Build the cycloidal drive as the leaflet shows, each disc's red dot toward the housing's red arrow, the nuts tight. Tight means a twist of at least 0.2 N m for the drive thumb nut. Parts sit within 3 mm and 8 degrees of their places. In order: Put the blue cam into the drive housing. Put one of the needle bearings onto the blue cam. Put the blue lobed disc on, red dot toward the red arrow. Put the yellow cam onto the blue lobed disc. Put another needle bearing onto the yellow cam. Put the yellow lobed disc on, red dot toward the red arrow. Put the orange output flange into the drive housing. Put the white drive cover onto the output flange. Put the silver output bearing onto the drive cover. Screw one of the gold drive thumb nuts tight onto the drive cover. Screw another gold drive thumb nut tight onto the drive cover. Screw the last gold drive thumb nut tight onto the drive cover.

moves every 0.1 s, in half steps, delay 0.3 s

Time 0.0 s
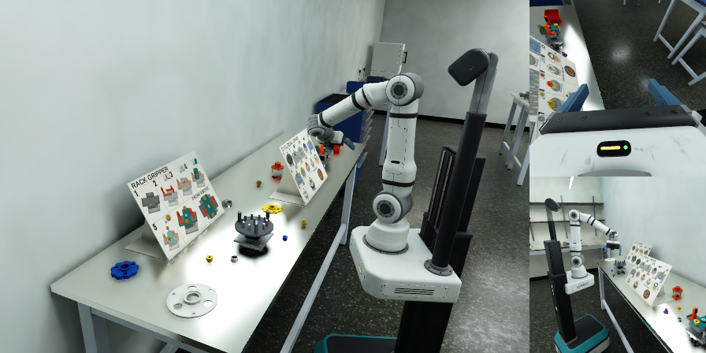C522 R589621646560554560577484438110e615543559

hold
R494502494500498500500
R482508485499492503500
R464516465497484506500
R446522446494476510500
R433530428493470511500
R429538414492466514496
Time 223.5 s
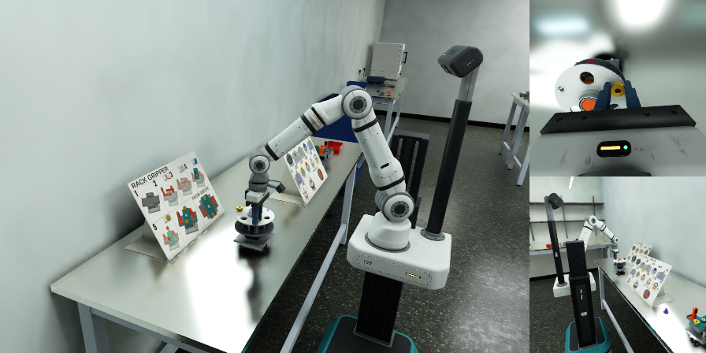C522 R500668555500600500455500411024e576554557

R502500502500606500500
R502500502500608500500
R502500502500608500500
R505500503500606500500
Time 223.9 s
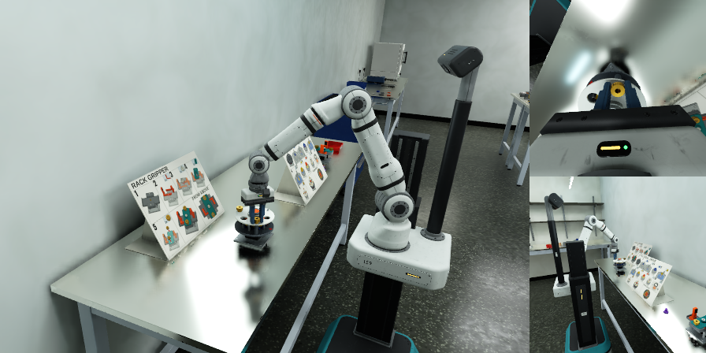C522 R500668555500600500405500469024e575554557

R505500503500606502500
R505500503500608502500
R506500501500584500500
R506500501500544498500
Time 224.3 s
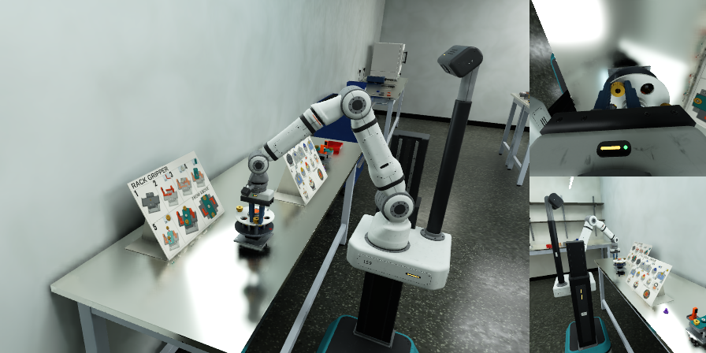C522 R500668555500600500411500545024e575555557

hold
hold
R504500499500544500500
R504500499498582500500
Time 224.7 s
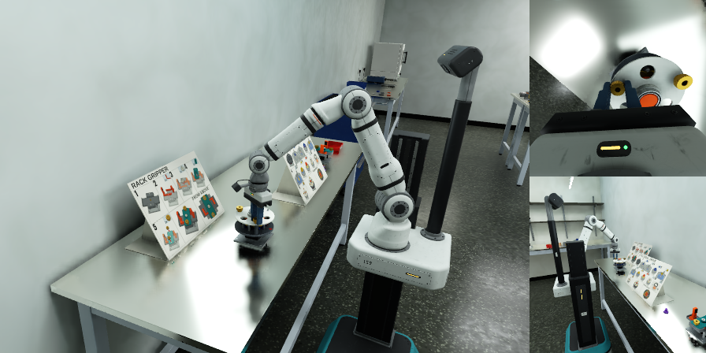C522 R500668555500600500441500581025e575554557

R502500498498564500500
R502500498500524500500
hold
hold
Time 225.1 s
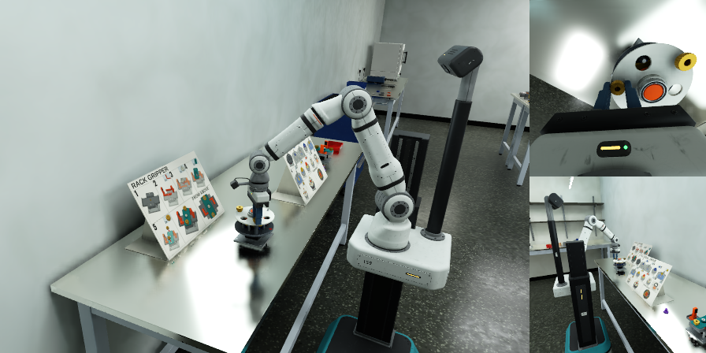C522 R500668555500600500473500596024e575554557

R500498500
R500498500500500500514
hold
hold
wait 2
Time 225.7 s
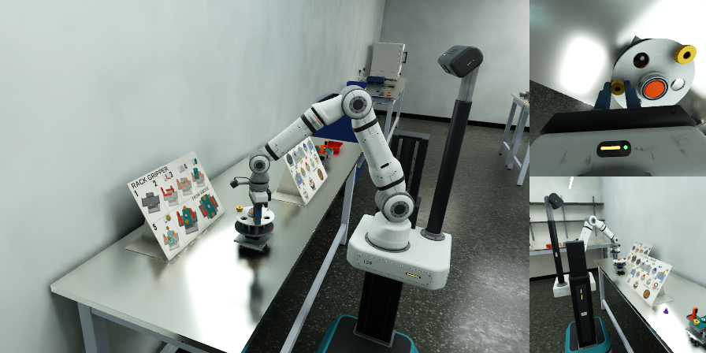C522 R500668555500600500477500597024e576554557

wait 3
R500494500
R500484500
R500468500
R498456500500498502500
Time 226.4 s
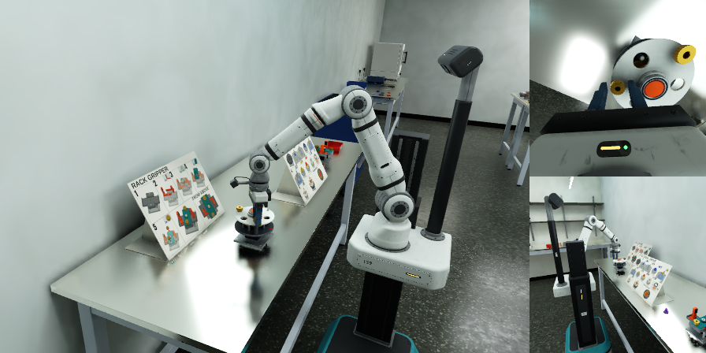C522 R500668555500600500477500597038e576554557

R487450508500488510500
R475452519501478518503
R459460532505466530500
R448468540509456537506
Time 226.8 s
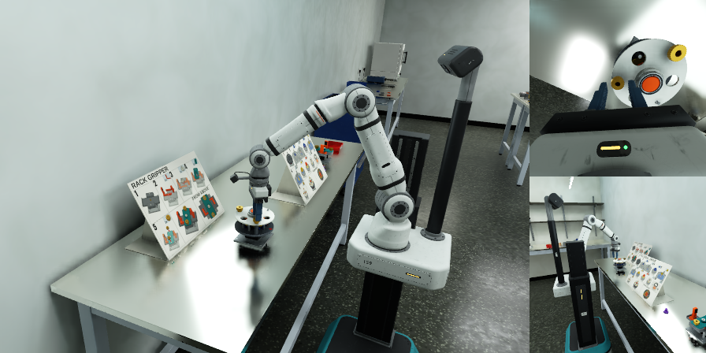C522 R500662555499600500476500597038e579553557

R445468546516450542500
R446466550522450543500
R452462549526454540500
R461464544525460536505
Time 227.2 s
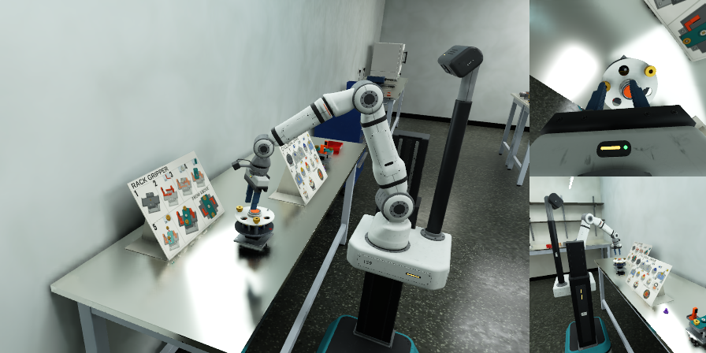C522 R492653561480598501455490589044e585550559

R474470533521472527500
R485480521515484518500
R492490510508492509500
hold
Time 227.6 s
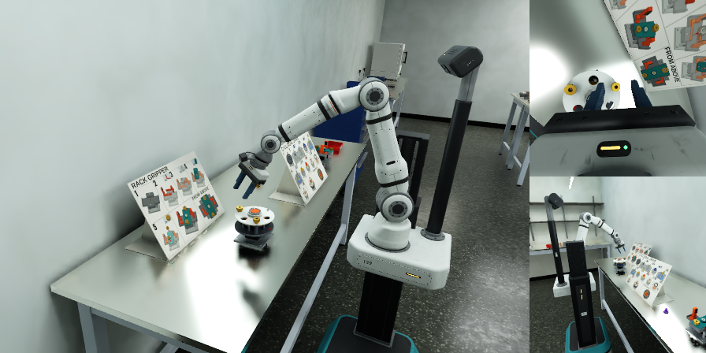C522 R482646571452587505436461566049e591548561

hold
hold
hold
hold
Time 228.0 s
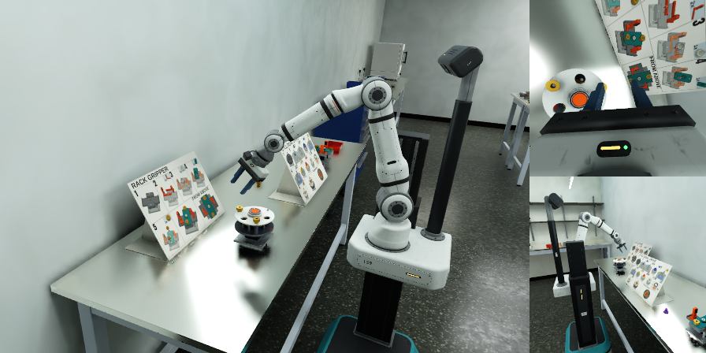C522 R480643574444583507434451557049e592547562

R500492500e500492500
R500478500e500478500
R500462500e500464500
R500450500e504456499
R500448500e504456499
R500450500e502458500
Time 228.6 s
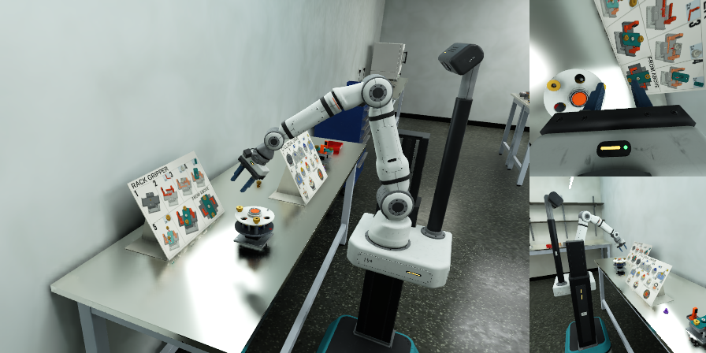C522 R480640574444583507434451557049e593545562

R500456500e500458500
R500458500e500458500
R500462500e498458500
R500460500e498458500
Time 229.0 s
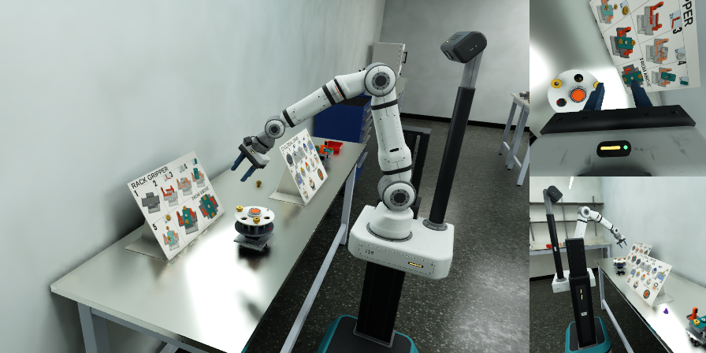C522 R480629574444583507434451557049e593536561

R500458500e498458500
R500462500e498458500
R500474500e494464501
hold
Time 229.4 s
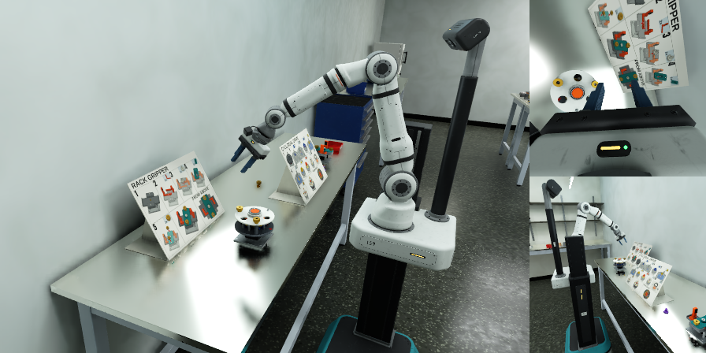C522 R480621574444583507434451557049e593527562

hold
hold
hold
hold
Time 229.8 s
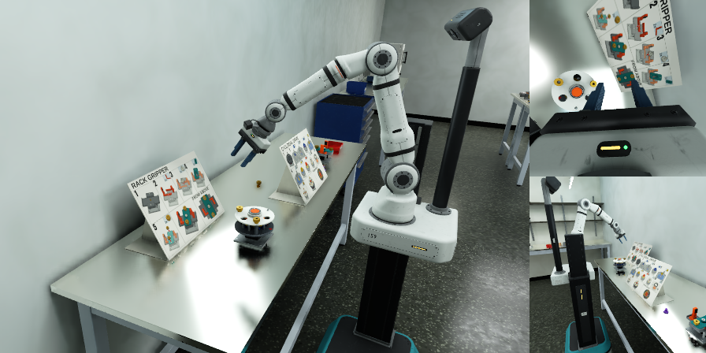C522 R480617574444583507434451557049e592520562

B499500500
B495500501
B488500502
B480500503
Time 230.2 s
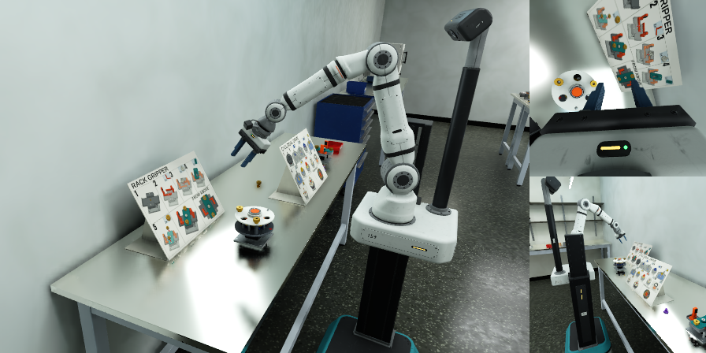C522 R480616574444583507434451557049e592520562

B473500505
B466500507
B460499509
B455499510
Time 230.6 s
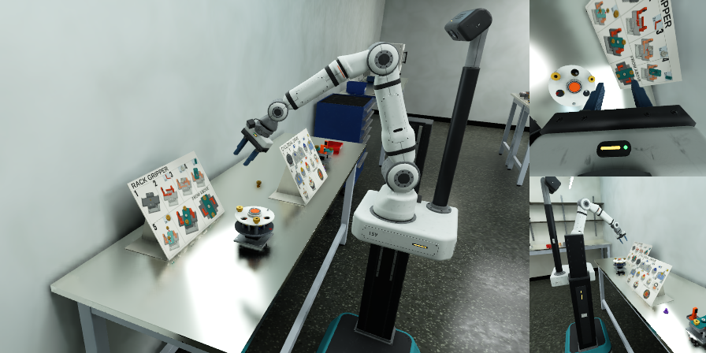C522 R483616580444583507434451557049e595520566

B452500510
B449500511
B447499512
B447499512
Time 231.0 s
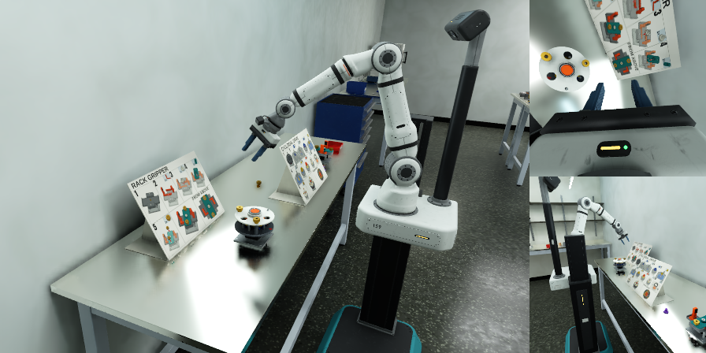C522 R490616594444583506433451556049e602520580

B449499511
B451499511
B454499509
B459499508
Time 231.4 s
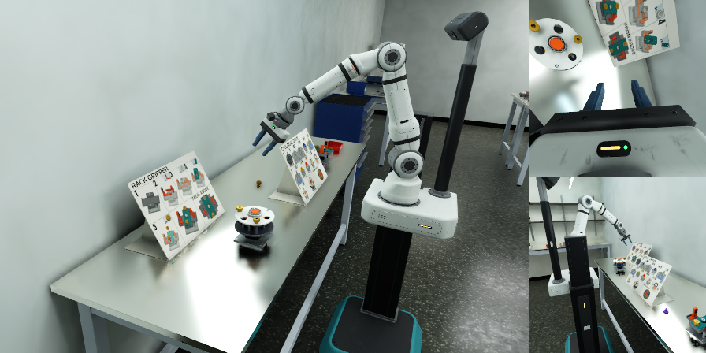C522 R500616611444583505432451555049e611520600

B466498507
B472498505
B479498501
B487498499
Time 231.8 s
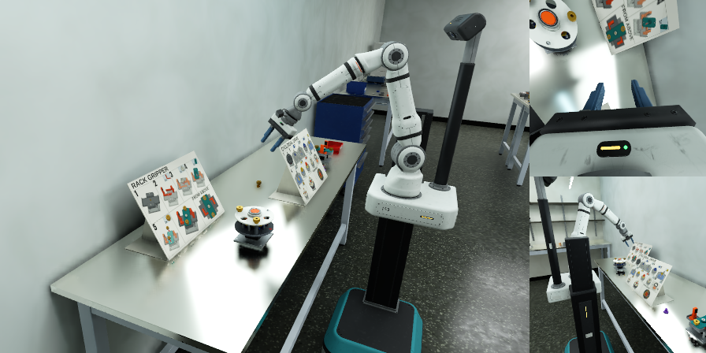C522 R507616625444583504431451554049e619520617

hold
hold
hold
R500500502
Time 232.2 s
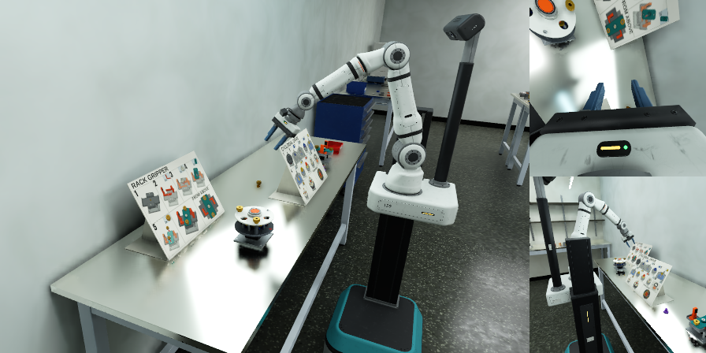C522 R510616630444583503431451553049e623520624

hold
hold
hold
hold
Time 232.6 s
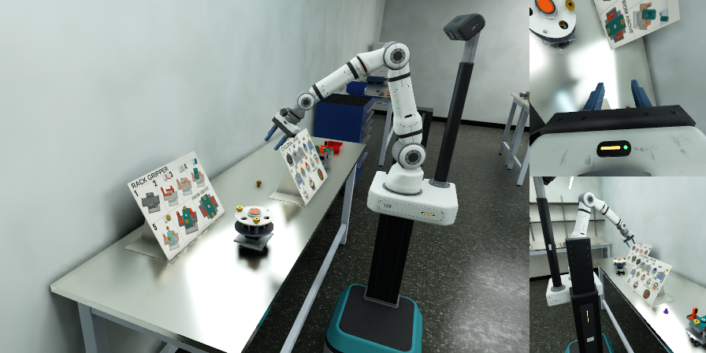C522 R510616630444583503431451553049e623520625

R493504509506494497500 B500500500
R482510522513484494500
R468518542521472490500
R458526559528460483500
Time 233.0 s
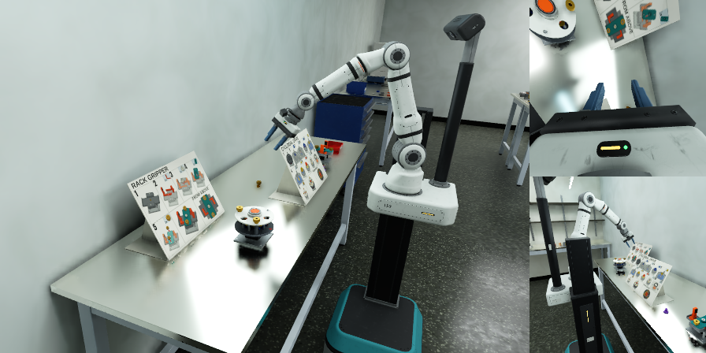C522 R510616630444583503430451552049e623520625

R454534574534450480500
R453540582536444478500
R457544587536440476500
R462546591531438474500
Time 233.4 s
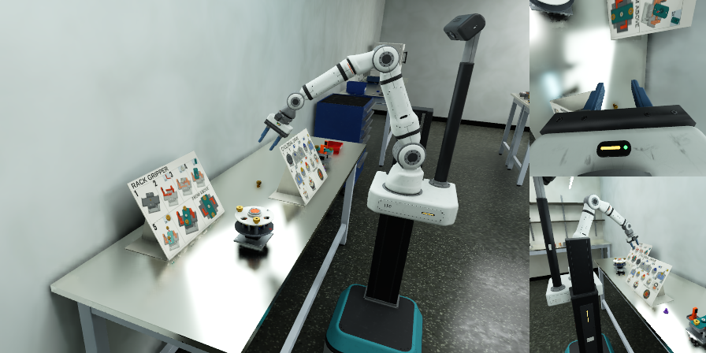C522 R503621640452587505416452525049e615524627

R468550592527436475500
R474552593525436475500
R480554595521434475500
R487554596517432476500
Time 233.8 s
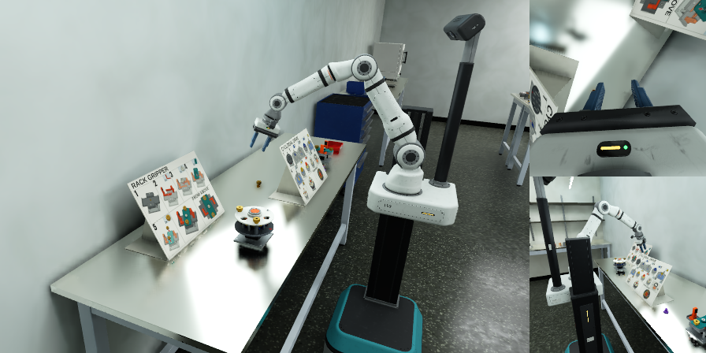C522 R495631659465593508409468475049e598533635

R495558597513432476500
R501560595509432475500
R506562592507430477500
R512562591504430479500
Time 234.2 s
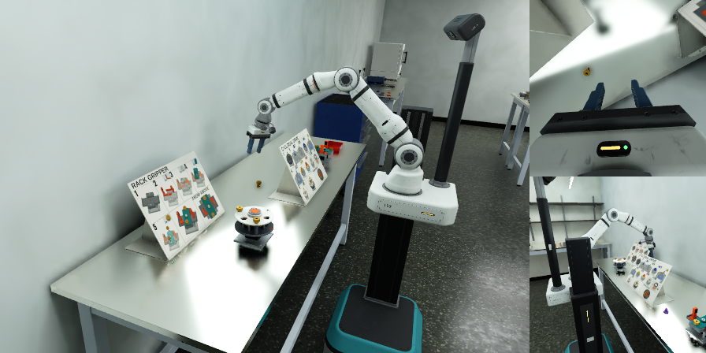C522 R491642679479598507429490431049e585546646

R520564584500436482500
R520568572498444484500
R516574551499458488500
R512578531499472492500
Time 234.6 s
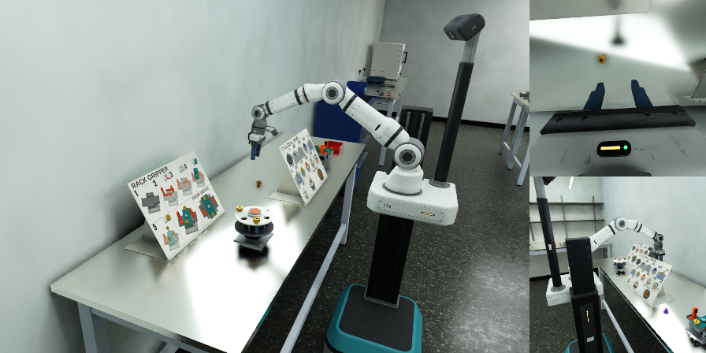C522 R493655699493600503471501404049e577562658

R506576513
R502568504500496500500
R500550500
R500532500
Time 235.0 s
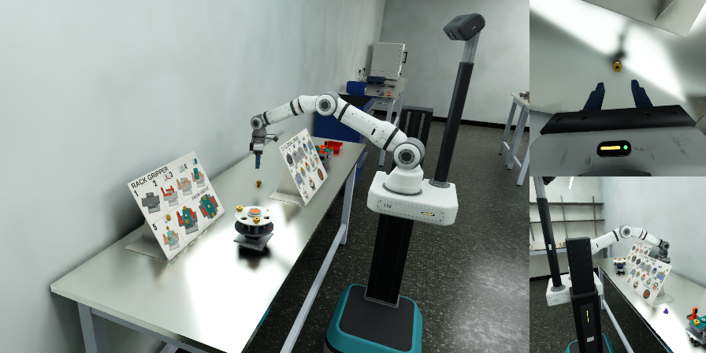C522 R496671708500600500498500400049e573576667

R500516500
hold
hold
hold
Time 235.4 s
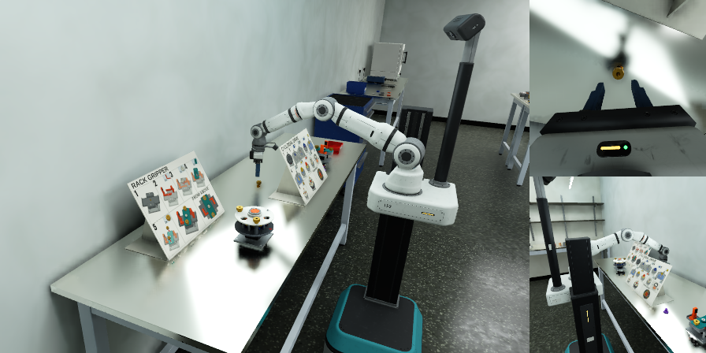C522 R497681708500600500499500400049e571582668

R504516500
R508534497500500500496
R508548497
R506550499
R504540500
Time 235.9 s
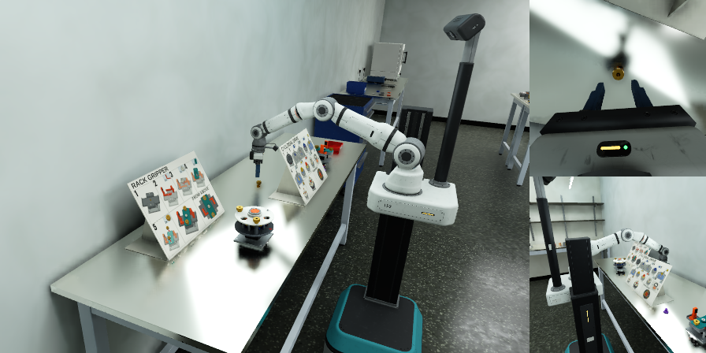C522 R497682708500600500499500400049e570583668

R502526500
R500512500
hold
hold
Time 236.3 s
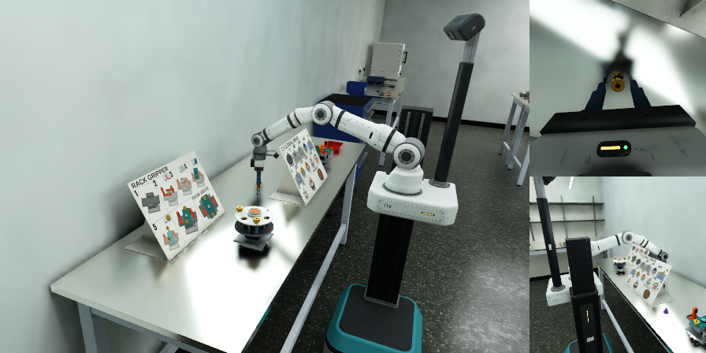C522 R498692708500600500499500400045e569587669

R500500500500500500460
R500500500500500500460
R500500500500500500460
R500500500500500500467
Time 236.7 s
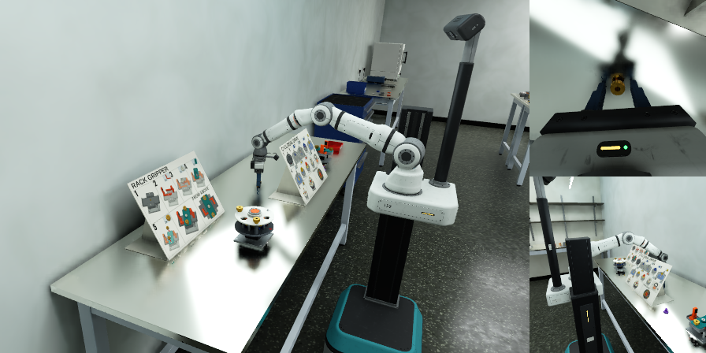C522 R498694708500600500499500400045e569588669

hold
hold
hold
hold
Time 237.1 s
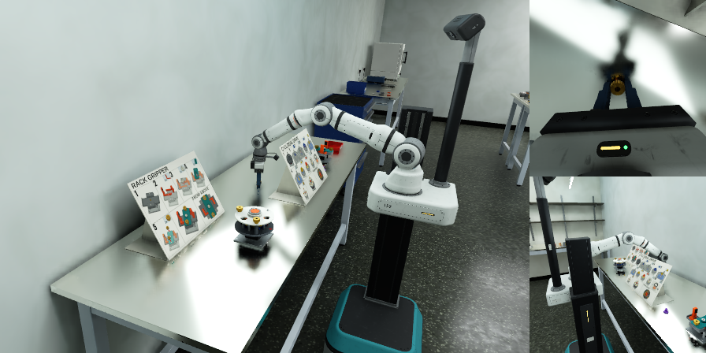C522 R498694708500600500499500400025e569588669

R500492498
R498484496
R494470485500490500500
R488462467500478500500
R481456438500460500500
R476458412500444498500
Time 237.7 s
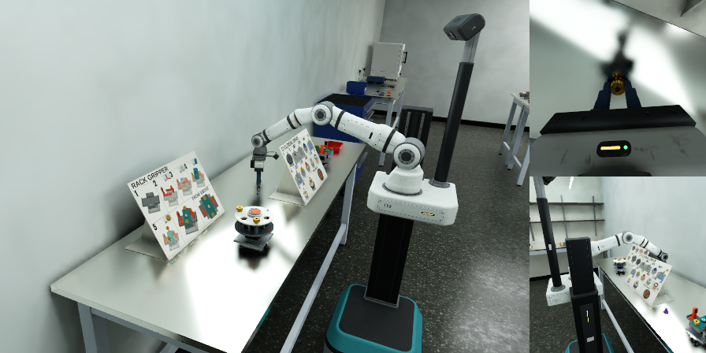C522 R498692707500600500499500400024e569587669

R474460396500432498500
R475464388500426500500
R479464384498424500500
R485464383498424500500
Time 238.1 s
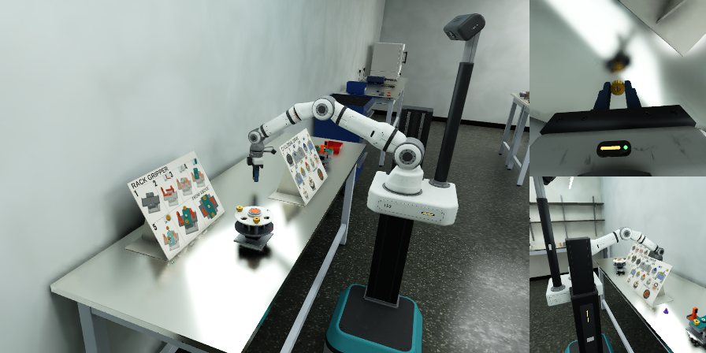C522 R494683693500600500532500405024e568580662

R491464382500424500500
R495466384500424500500
R501466383500424500500
R505468385500424498500
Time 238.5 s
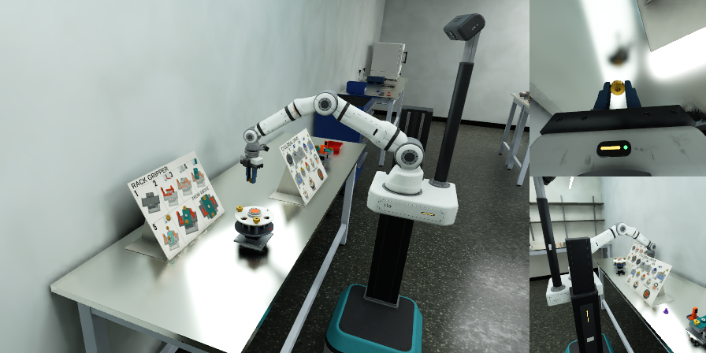C522 R489676668500600500578500437024e567572649

R512466388500424498500
R516468390500424500500
R522468389498424500500
R526468390498424500500
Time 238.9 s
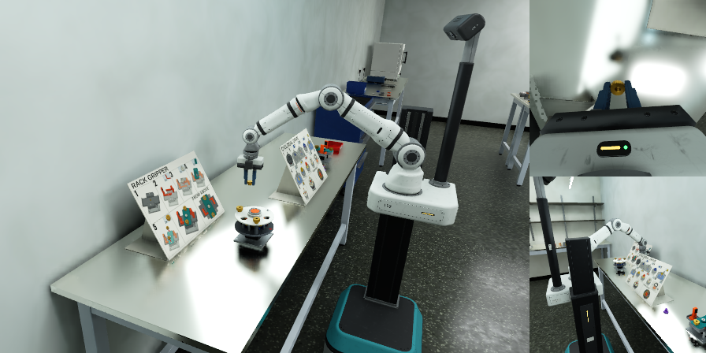C522 R489668644500600500599500489024e569564635

R530468394500424500500
R535470395500424498500
R541472397500424498500
R543472401500424500500
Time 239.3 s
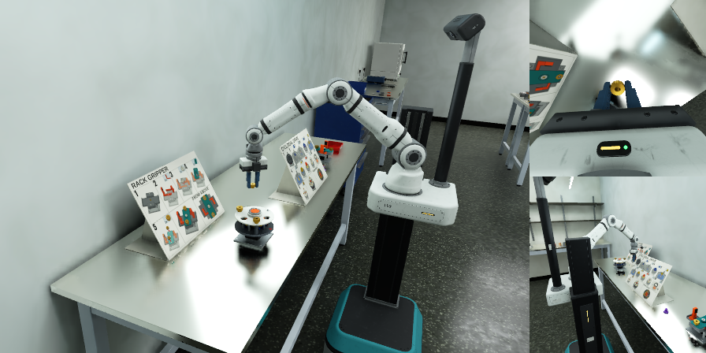C522 R494662620500600500590500544024e573556623

R548470404500424500500
R550474408500426500500
R547488420500432498500
R543502435498442498500
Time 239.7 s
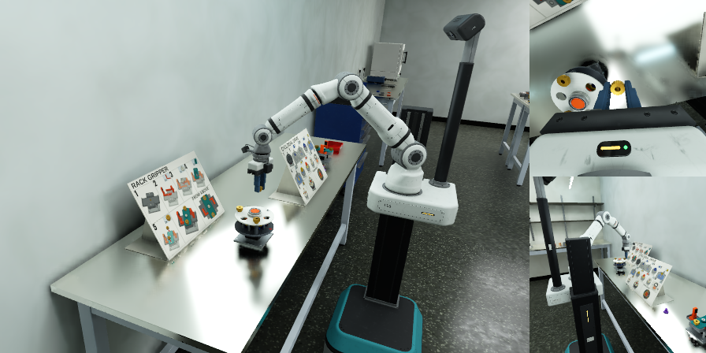C522 R502656599500600500552500585024e580549612

R529522456498462498500
R517538474500478500500
R507540489500490500500
R502530498
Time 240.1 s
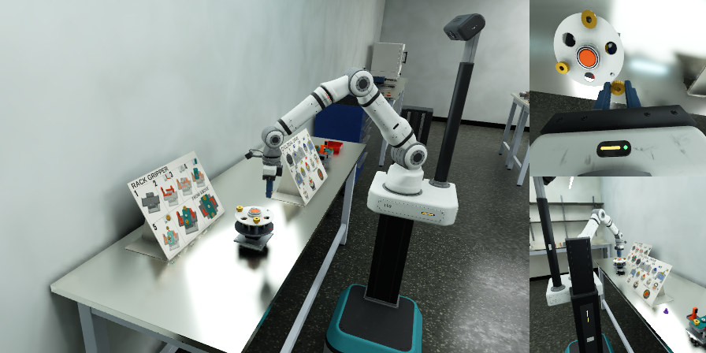C522 R512654583500600500508500600024e586544605

R502514502
hold
hold
R488508501
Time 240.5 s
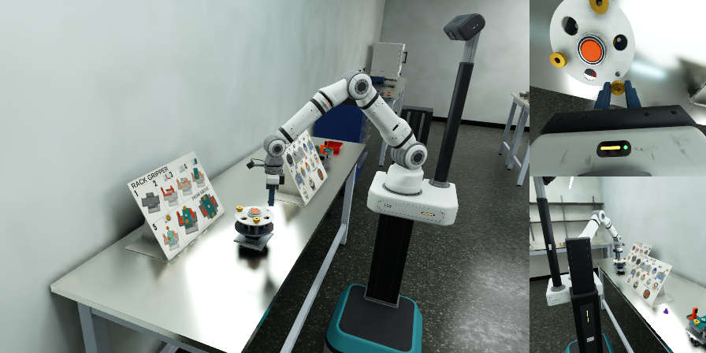C522 R513662581500600500502500600024e584546602

R478516502
R482518502
R494512501
R500508500
